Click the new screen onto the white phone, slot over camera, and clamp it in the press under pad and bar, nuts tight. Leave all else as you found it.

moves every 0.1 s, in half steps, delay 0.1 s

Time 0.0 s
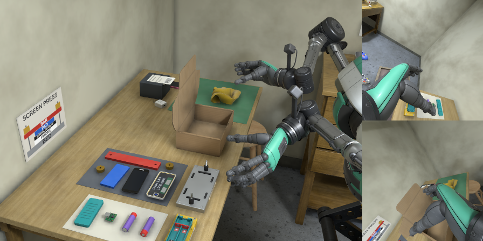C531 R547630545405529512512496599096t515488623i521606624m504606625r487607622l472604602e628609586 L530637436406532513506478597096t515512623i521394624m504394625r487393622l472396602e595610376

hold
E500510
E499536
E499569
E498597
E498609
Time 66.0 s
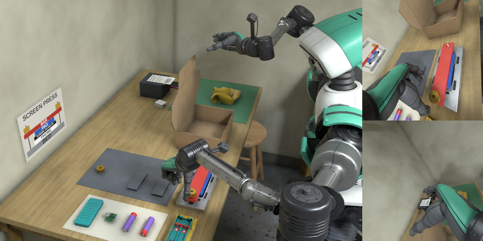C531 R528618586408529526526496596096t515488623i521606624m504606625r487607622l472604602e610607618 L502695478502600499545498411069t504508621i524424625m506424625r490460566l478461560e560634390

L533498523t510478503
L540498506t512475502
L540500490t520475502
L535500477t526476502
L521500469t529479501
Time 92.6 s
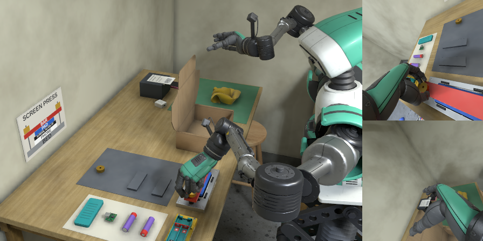C531 R529618587408529527527496596096t515488623i521606624m504606625r487607622l472604602e611607618 L509694470501600499590499544026t515474624i523433625m507434625r490460566l478460559e550631399

Lt500499500
Lt501488497i499504499m499505498r500500499l501500499
Lt502475492i499510497m499512495r500500497l501500498
Lt503470488i498513495m499514493
Lt502474490i499510496m499513494r500500497l501500497
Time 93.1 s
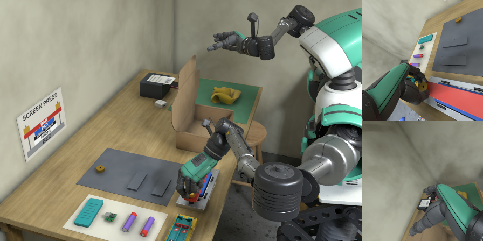C531 R529618587408529527527496596096t515488623i521606624m504606625r487607622l472604602e611607618 L510694470502600499590499543019t515471624i523438625m506436625r490460564l479460558e549631400

L500500498500502500500t502476492i499510497m499514495r500500497
L500498498502524500500t501478493i499509498m500512496l500500498
L500498498502552500500t501481494i499507498m500511496r500500497l500500498
L500500496500582500500t500484495i499505498m501509497l500500498
L502500496500604498500t499488497i499503499m500506498r500499497l500499498
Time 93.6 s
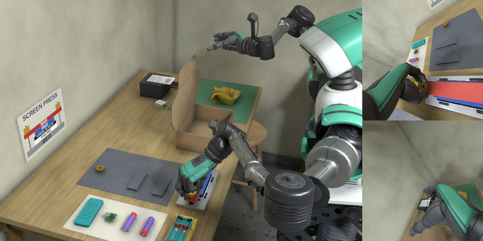C531 R529618587408529527527496596096t515488623i521606624m504606625r487607622l472604602e611607618 L510694470502600499600498509018t517471624i524438625m506437625r490460560l479460554e558634392

L502500496502606498500t497491497i499502499m500505498r500499497l500499498
L500500496502600500500t496493498m500505498l500499498
L500500496502596500500t496494498m500505498r500499498l500499498
L500500496504594500500t496492498m500506498
L498500496504594500500t497487497i499506499m500508497r500498499
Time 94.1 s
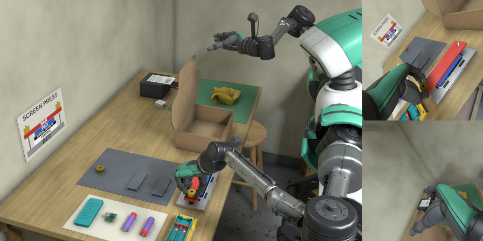C531 R529618587408529527527496596096t515488623i521606624m504606625r487607622l472604602e611607618 L510695470502600498574497432020t517471624i523437625m506436625r490459557l478459552e572639384

L498500496502594498500t497486496i499507498m500510496
L498500496502596498500t497486496
L498500496502602498500t497488496m500509497e439476530
L498500498502610498500t497489497i499506499m500508498
L498500498502614498500t497490497i499505499
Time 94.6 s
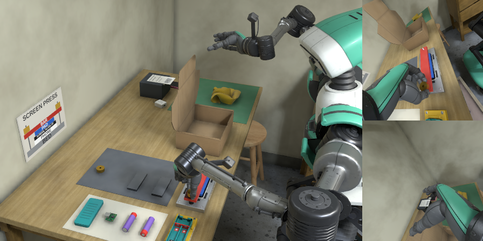C531 R529618587408529527527496596096t515488623i521606624m504606625r487607622l472604602e611607618 L510695470501600498482499402019t516470624i524437625m506435626r490457556l478458551e560635390

L498500498502616498500t497491497e415480569
L498500500500618498500t497492498i499504499m500507498
L498500500500618498500t498494498i500503499e427484581
L498502500500616498500
L498502500500616498500t498494498i500502499m500506497e449488576
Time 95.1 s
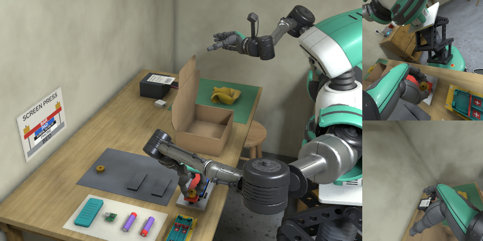C531 R529618587408529527527496596096t515488623i521606624m504606625r487607622l472604602e611607618 L510694469501600499405501468020t515471624i524437625m507435626r490457556l478458551e541631409

L498502500500618498500
L498500502500616500500t499492498i499502499m499507497e468488561
L500500502500586500500t500496499i500501500m500503499
L500498502498542500500t500501500i500500501m500500501
Li500499500m500499500
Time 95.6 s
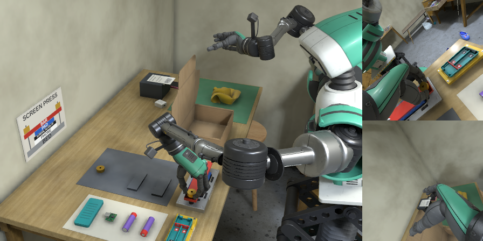C531 R529618587408529527527496596096t515488623i521606624m504606625r487607622l472604602e611607618 L510694469501600500411501546020t515472624i524437625m506435625r490457556l478458551e535629420

L500500500t499502500i500498500m500498500
Lt499502500i500498500m500498500
Lt499504500i500497500m500496500
Lt500506500i500493500m500493500r500502503l500500502
Li500493500r500502506l500501503
Li500494500r500502506l501503504
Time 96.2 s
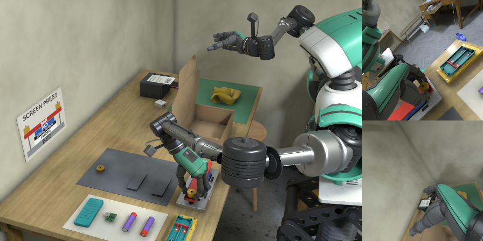C531 R529618587408529527527496596096t515488623i521606624m504606625r487607622l472604602e611607618 L509695469501600499412502548032t514477624i524431625m506429626r490458557l478458552e535629421

Lr500501503l501502505
Lr500500502l500500503
Lr500500502l500500503
hold
Lr500500502l500500502
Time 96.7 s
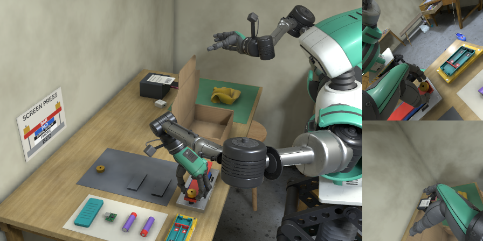C531 R529618587408529527527496596096t515488623i521606624m504606625r487607622l472604602e611607618 L509694469501600499412502548038t514479624i524427625m507426626r491460564l478461558e535629421

Lt501501501i500499501m500499500r500500502
L502496500500472500500l500500501
L502492500500428500500i500499500e513504472
L500492498500398500500e524502455
L500496498500390500500e532506443
L502498498500390500500
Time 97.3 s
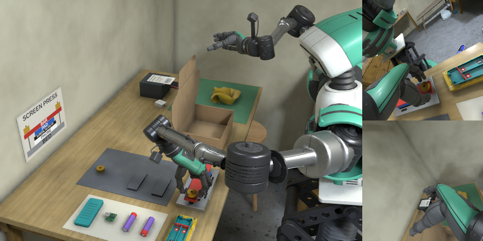C531 R529618587408529527527496596096t515488623i521606624m504606625r487607622l472604602e611607618 L510693469501600499400501505040t515480625i524426625m507425626r491460565l478461559e537629416

L502498498500390502500
L502498498500388502500e563508424
L502498500500388502500
L502498500500388502500
L500498500500390502500
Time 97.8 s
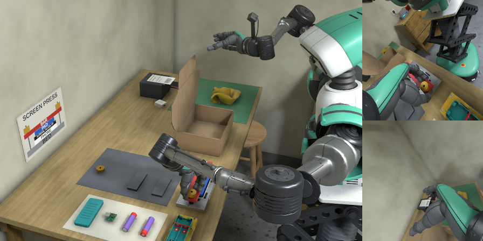C531 R529618587408529527527496596096t515488623i521606624m504606625r487607622l472604602e611606618 L510694469502600498452499412040t515480625i524426625m507425626r491460566l478461559e556633393

L500496500502392502500
L500498502502396502500
L502498502500400502500
L502498502500404502500
L500498502500408502500
